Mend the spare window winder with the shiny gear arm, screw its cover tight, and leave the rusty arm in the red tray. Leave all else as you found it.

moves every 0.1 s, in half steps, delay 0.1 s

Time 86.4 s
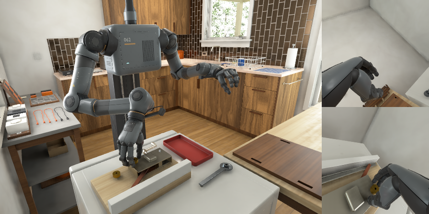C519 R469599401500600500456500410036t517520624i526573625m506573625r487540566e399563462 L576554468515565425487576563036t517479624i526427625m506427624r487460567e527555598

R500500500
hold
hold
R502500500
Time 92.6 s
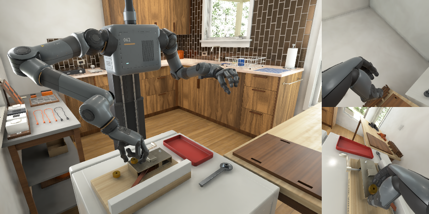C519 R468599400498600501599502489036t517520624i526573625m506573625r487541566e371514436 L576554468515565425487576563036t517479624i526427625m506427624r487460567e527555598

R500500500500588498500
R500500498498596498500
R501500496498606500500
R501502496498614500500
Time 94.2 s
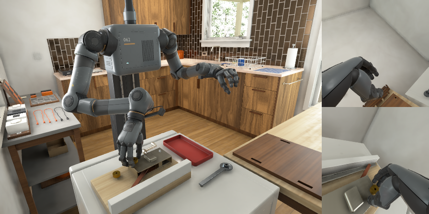C519 R469599400500600501458500409034t517521624i526572625m506572625r487541566e398562461 L576554468515565425487576563036t517479624i526427625m506427624r487460567e527555598

R500500500500492500500t500505500i500495500m500495500
R500500500500492500500t500505500i500496500m500495500
R500500500500492500500t500504500i500498500m500495500
R500500500500492500500t500500499i500499500m500499500
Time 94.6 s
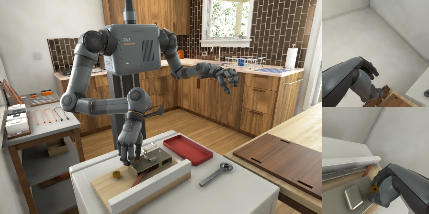C519 R469599400500600501463501407022t517527624i525565625m506566625r487541566e396562461 L575553468515565425487576563036t517479624i526427625m506427624r487460567e527555598

R498500500500486500500t502519494i499490497m500492496r500500499
R498500500500450500500t504536484i499482493m500484492r500500497
R500498502498414502500t505542479i498479491m500481490e409450485
R498496502498396502500r500500497
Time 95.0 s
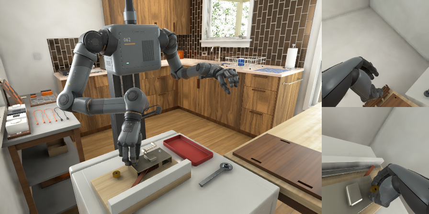C519 R469600400500600501489501401016t517530623i525562624m506564624r487541564e385556459 L576554468515565425487576563036t517479624i526427625m506427624r487460567e527555598

R496496501500392500500i498479492m500480491r500500497
R498496500500392500500t504536483i498481493m500482492
R498496500498392500500t503531487i499483494m500484494r500500497e440388445
R498496500498400500500t502525491i499486495m500487495
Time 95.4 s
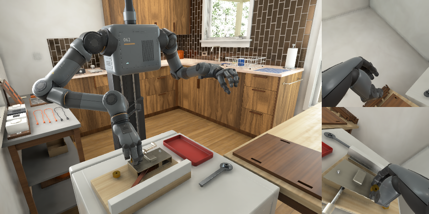C519 R469600401499600501563501423016t517531623i525562624m506564624r487541561e369537451 L576553468515564425487576563036t517479624i526427625m506427624r487460567e527555598

R498496498500408500500t502518494i499490496m500491496r500501497
R499496496500414500500t501512497i499493498m500493498
R497496493498420500500t501509498i500495499m500495498r500501498e521426447
R495496493498424500500t500508498i500495499r500501498
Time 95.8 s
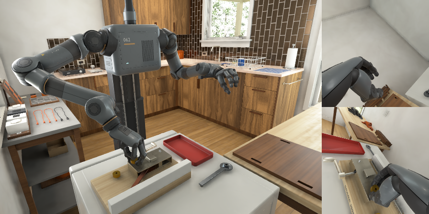C519 R468600401499600500598501479017t517530623i525563624m506564624r487542558e370517438 L576553468515565425487576563036t517479624i526427625m506427624r487460567e527555598

R497498493500420502500t500511497i500494498
R499498494500412502500t499512496i499492497m500493497r500501499
R499498494500402500500t500517495i499489497m500491497
R501498494500398500500t500522492i499487495m500488495
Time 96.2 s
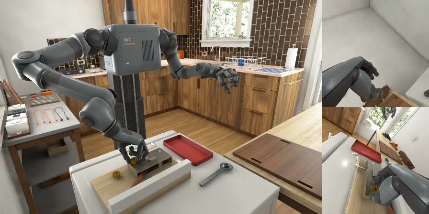C519 R468600401499600500591501541017t518530623i525564624m506565624r486543556e380519431 L576553468515564425487576563036t517479624i526427625m506427624r487460567e527555598

R501498494500394502500t501525491i499485495m500486494
R503500495500392502500
R503500496498390502500
R503500496498392502500t501524491m500487494
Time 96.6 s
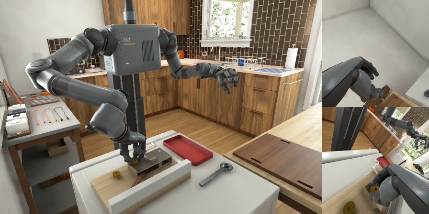C519 R468599400500600501545499590016t517531623i525563624m506564624r486543556e393524426 L575553468515565425487576563036t517479624i526427625m506427624r487460567e527555597

R504500499497392504500t501522492i499487496m500488495e582498480
R504500499497390504500t501520493i499489497m500489496
R504500499500414502500t501519494i499490497m500490496
R504500501500458502500t501517494m500491496
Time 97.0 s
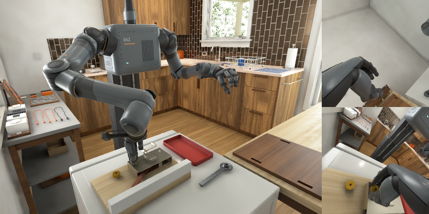C519 R468599400500600500466500594016t517530623i525562624m506564624r486543556e409524422 L575553468515564425487576563036t517479624i526427625m506427624r487460567e527555598

Rt500515495i499491497m500492497
Rt500514495i499492497
Rt500516495
R502500500500498500500t500508498i500496499m500496499
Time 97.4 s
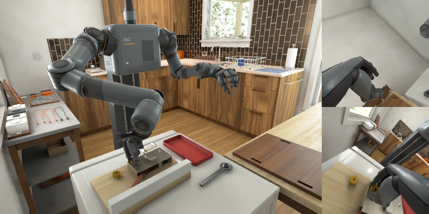C519 R468599400500600501450499587017t517529623i525562624m506564624r486543556e412524422 L575553468515565425487576563036t517479624i526427625m506427624r487460567e527555598

R502500500500496500500t500501500i500500501m500499500
R502498500500492500500t500499500i500501500m500501500
R502498500500492500500t500499500i500501500m500502500e503488495
R502498500500518500500t500498500i500502500m500502500e496476491
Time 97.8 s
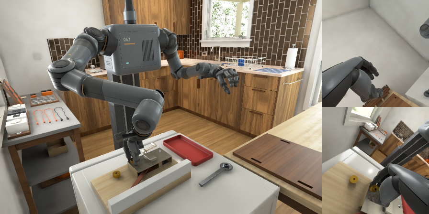C519 R468599400500600501447499585020t518528623i525564625m506565624r486543556e412524421 L576553468515565425487576563036t517479624i526427625m506427624r487460567e527555598

R502496500500566498500t500498500i500503500m500503500
R500494498500600498500t499493500i501509500m500507500r500499504
R496496499502612498500i501509499m500506500r500497506
R496498499502612498500r500498507
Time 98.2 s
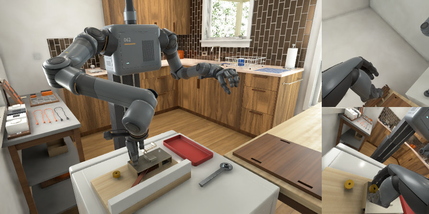C519 R469598400500600500485500599027t517525623i525568625m506568624r486543557e407522421 L576554468515565425487576563036t517479624i526427625m506427624r487460567e527555598

R498498500502612498500t500498500i500502500r500499506
R498498500500612498500i500499500r500500504
R498498500501610496500r500500503
R500498502501606496500
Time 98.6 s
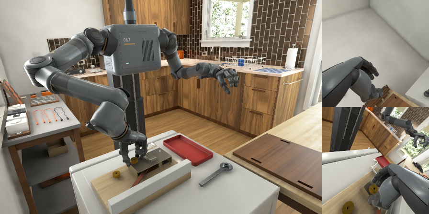C519 R468598400499600500563501577037t517520623i526574624m506573624r487540565e389520427 L576553468515565425487576563036t517479624i526427625m506427624r487460567e527555598

R500498502500596498500i500499500e437460528
R500500502500588498500
R501500504501580496500
R502500509501572496500e462518537
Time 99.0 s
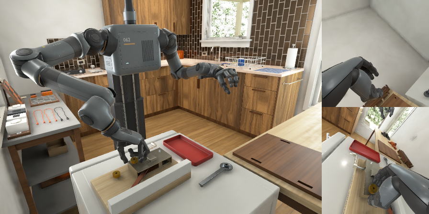C519 R468598399498600501599502514036t517520623i526573624m506573624r487540566e375513433 L575553468515564425487576563036t517479624i526427625m506427624r487460567e527555598

R504500509500568498500e464566554
R501500506500576498500e472594566
R500500500498586498500
R500500498498596500500
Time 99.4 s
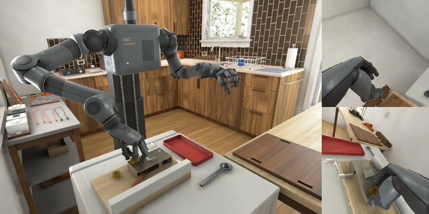C519 R468598401500600502588501452036t517520623i526573624m506573624r487540566e367529447 L575554468515565425487576563036t517479624i526427625m506427624r487460567e527555598

R502500498500606500500
R500502498500612500500e563610550
R500504498500612502500
R500506498500612502500
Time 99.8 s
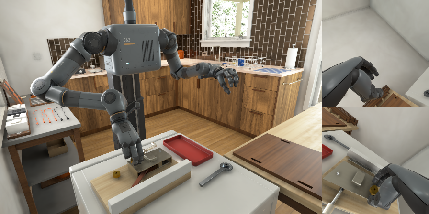C519 R468598400501600502537501407036t517520623i526573624m506573624r487540566e374547456 L575553468515565425487576563036t517479624i526427625m506427624r487460567e527555598

R500506498500612502500e617570518
R502504500500590502500
R504502503500548502500
R500500502
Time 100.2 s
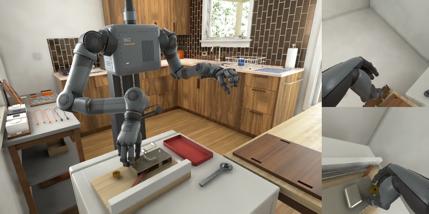C519 R469599400501600501462501407036t517520623i526573624m506573624r487540566e396561460 L576553468515565425487576563036t517479624i526427625m506427624r487460567e527555597

R498498500500502502500
hold
hold
R502500500500496500500t500505500i500496500m500495500
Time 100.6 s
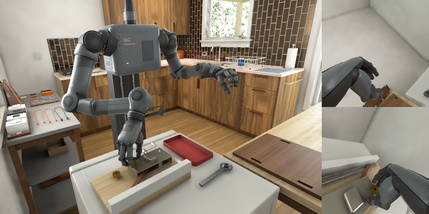C519 R469599400500600500456500410036t517520623i526573624m506573624r487540566e398562460 L575553468515564425487576563036t517479624i526427625m506427624r487460567e527555598

R500500500500492500500t500510500i499490500
R498500502500492500500
R498500502500492500500t500504500i500496500m500495500
R498500500500492500500t500498500i500498500m500495500
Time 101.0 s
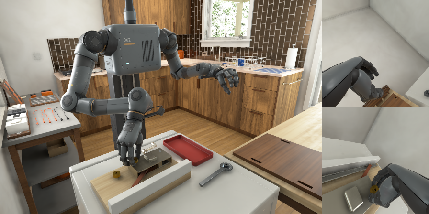C519 R469599400500600500460500408022t517528624i525565625m506568624r487540566e397562461 L576554468515565425487576563036t517479624i526427625m506427624r487460567e527555598

R498500500500492500500t500500499i500499500m500501500
R500500500500492500500t501516496i499492498m500495498r500500499
R500500500500486500500t503528490i499487496m500490495r500500497
R500500500500450502500t502525492i499488496m500490496e445472489
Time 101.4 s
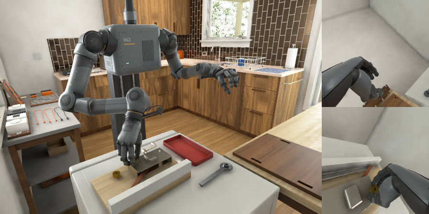C519 R469599400500600501465501406021t517528623i525564625m506566624r487540566e395561460 L576554468515565425487576563036t517479624i526427625m506427624r487460567e527555598

R498498500500414502500t503527489i499486495m500489495r500500497
R496496499498396500500t503529488i499485494m500488494r500500497
R496496499498392500500t504531487i499484494m500487494e406414472
R498496500498392500500t504532486i499483494m500486494r500500497
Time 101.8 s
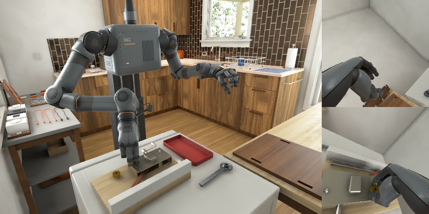C519 R469599400499600501518501402016t517530623i525563624m506564623r487541562e380552458 L576553468515564425487576563036t517479624i526427625m506427624r487460567e527555598

R498496500500394500500t504533485i499482493m500485493r500500497
R500496500500400500500t504532486m500486494
R500496500498406500500t503528488i499484494m500487494r500501497
R498496498498414498500t503525490i499486495m500489495
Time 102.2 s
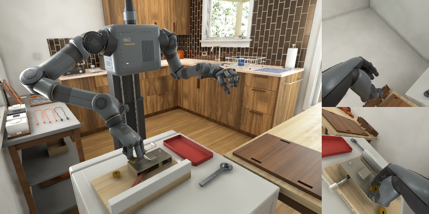C519 R468600400499600501582502443016t517531623i525563624m506565624r487541559e368530447 L575553468515564425487576563036t517479624i526427625m506427624r487460567e527555598

R497496495500424500500t502522492i499488496m500490496
R497496493498428502500t502520493i499489496m500491496r500501499
R497498493498422502500t502519494e537502471
R499498494500414500500t501518494m500492497
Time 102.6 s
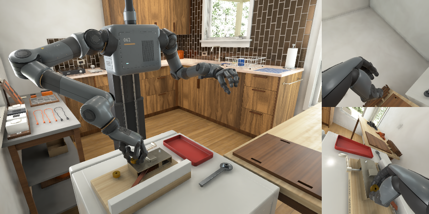C519 R468600401499600500600501500017t517531623i525563624m506565624r487542557e372514435 L576554468515564425487576563036t517479624i526427625m506427624r487460567e527555598

R499498494500406500500t501521493i499487496m500490496r500501500
R501498494500396502500t502524491i499486495m500489495
R501498494500392502500t502528488i499484494m500487494
R503500496500392502500i499483494m500486494e591518466
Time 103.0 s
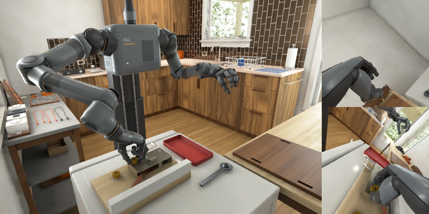C519 R468599400500600500577500563017t517531623i525564624m506565624r486543556e383521430 L575553468515565425487576563036t517479624i526427625m506427624r487460567e527555598

R502500498498392502500
R502500498498390502500t503529488
R502500498497392504500t503528488
R504500501497392504500t503527489i499484494m500487494e570496486
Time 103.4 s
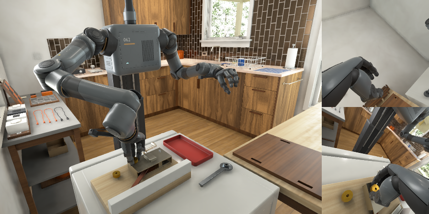C519 R468599400501600501508499600016t517531623i525563624m506565624r486543557e402524423 L575553468515565425487576563036t517479624i526427625m506427624r487460567e527555597

R504500503497412504500t503525490i499486495m500488495
R502500502500454502500t502524491m500489495
Rt502523492i499487496m500489496
Rt502522492m500490496
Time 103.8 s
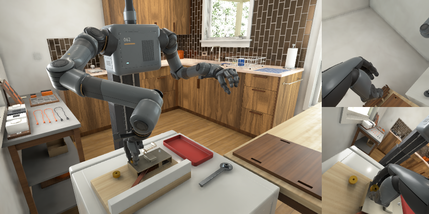C519 R468599400500600501451499587016t517531623i525563624m506565623r486543557e412524421 L576554468515565425487576563036t517479624i526427625m506427624r487460567e527555598

hold
R502500502500498500500t501513496i499493498m500495498
R502500502500494500500t500501500i500499500m500499500
R502500502498492500500t500499500i500501500m500501500
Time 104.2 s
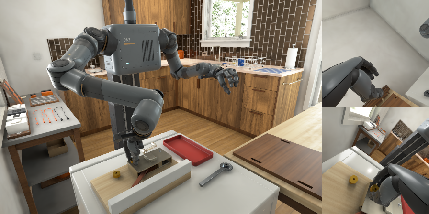C519 R468599400500600501449499586018t518529623i525563624m506565623r486543557e412524421 L576554468515565425487576563036t517479624i526427625m506427624r487460567e527555598

R500498500498492500500t500499500i500502500m500502500
R500496500500514500500t499499500i500502500m500503500
R500496500502562500500t499498500i500503500m500503500
R498496500502598500500t499492500i501508500m500507501r500499503
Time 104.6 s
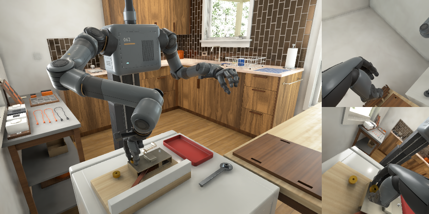C519 R468598400500600500463500593023t517527623i525567625m506568624r486543557e410524422 L576554468515565425487576563036t517479624i526427625m506427624r487460567e527555598

R496498497502612498500i501509500m500505501r500499505e430496512
R496498497500612498500t500495500i501506500r500499505
R498498500500614498500i500501500r500499505
R498498502502612498500r500499505
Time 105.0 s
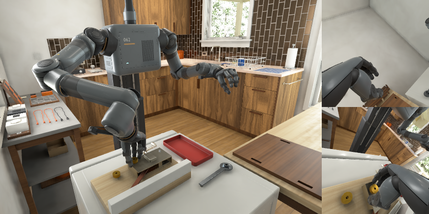C519 R468598400499600500534500594036t517521623i526574625m506572625r487542561e398523424 L575553468515565425487576563036t517479624i526427625m506427624r487460567e527555598

R498498502503612496500r500499504e407472534
R500498500501606496500m500501500r500499503
R500498502500596498500
R500498502500588498500
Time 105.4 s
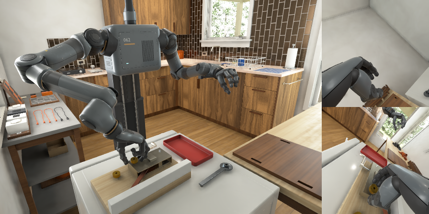C519 R468598400499600501592501539036t517520623i526573625m506573625r487540566e380518431 L575553468515565425487576563036t517479624i526427625m506427624r487460567e527555598

R499500504500582498500e455480529
R503500507501576496500e461522541
R505500507501576496500e464562556
R503500505500582498500
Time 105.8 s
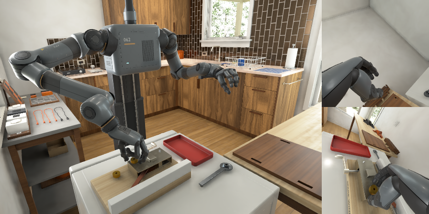C519 R468598400499600502596501473036t517520623i526573625m506573625r487540567e369520441 L576554468515565425487576563036t517479624i526427625m506427624r487460567e527555598

R502500502498590500500
R500500500498596500500
R500500498498604500500
R501502496500612500500
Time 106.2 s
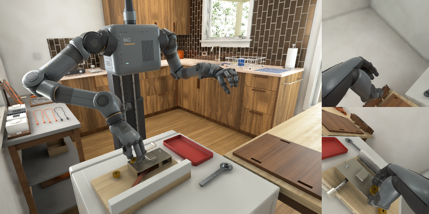C519 R468598400500600502555501417036t517520623i526573625m506573625r487540567e371542454 L575553468515565425487576563036t517479624i526427625m506427624r487460567e527555598

R501504496500614500500
R500506498500614500500e605580524
R500506498500614502500
R502504500500588502500
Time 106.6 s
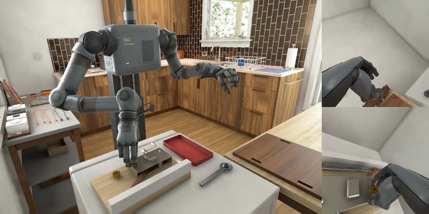C519 R468599400501600501474501403036t517520623i526573625m506573625r487540567e392560461 L576553468515565425487576563036t517479624i526427625m506427624r487460567e527555597

R504500503500544502500
hold
hold
hold
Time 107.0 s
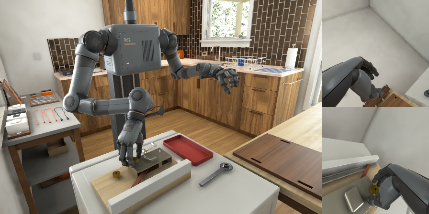C519 R469599400500600501456501410036t517520623i526573625m506573625r487540567e399563462 L576553468515565425487576563036t517479624i526427625m506427624r487460567e527555598

hold
R500500500500496502500t500503500i500498500m500497500
R500500500500494500500t500508500i499492500m500492500
R500500500500492500500t500505500i500498500m500498500
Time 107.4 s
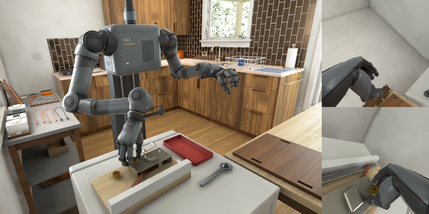C519 R469599400500600500458500409034t517522623i526572625m506572625r487540567e399563462 L576554468515565425487576563036t517479624i526427625m506427624r487460567e527555598

R500500500500492500500t502521494i499490497m500490496r500500498
R500500500500492500500t500502500i500497500m500496500r500500501
R500500500500492500500t500497501r500500501
R498498498500492500500t501508498i500499500m500498500r500500501
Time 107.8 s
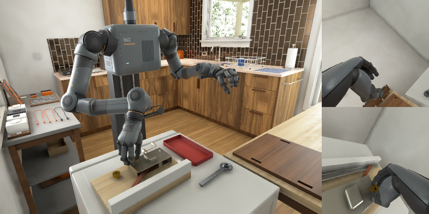C519 R469599400500600500464500407021t517527623i525565624m506565624r487540567e397562462 L576554468515565425487576563036t517479624i526427625m506427624r487460567e527555598

R498500500500484500500t503531488i499488496m500488494r500500497
R500500500500450500500t504537484i499485494m500485492e443472490
R498498500498414502500t504536483i499485494m500484492
R498496500498396500500t505539480i499483493m500482491r500500497
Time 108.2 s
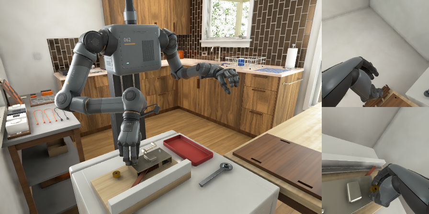C519 R469599401500600501489501401016t517531623i525563623m506564623r487540564e391560461 L576554468515564425487576563036t517479624i526427625m506427624r487460567e527555598

R498496500500392500500t506542476i498481492m500480489r500500497e406416470
R498496500498394500500i498480492m500479489
R500496500498394500500t505538480i499482493m500481491r500500497
R500496500498398500500t504535483i499484494m500483492
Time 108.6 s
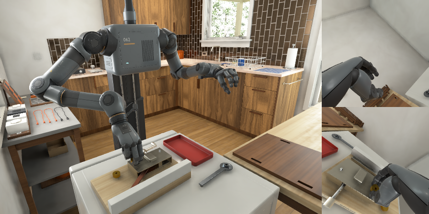C519 R468600401499600501563501422015t518532622i525564623m506565623r487540561e372543455 L575553468515564425487576563036t517479624i526427625m506427624r487460567e527555598

R500496498500406500500t503531486i499486495m500484493r500501497
R500496498500414500500t503527488i499488496m500487494
R501496496498422500500t502524490i499489496r500501498
R499496494498424500500t502521492i499491497m500489495r500501498e531466459
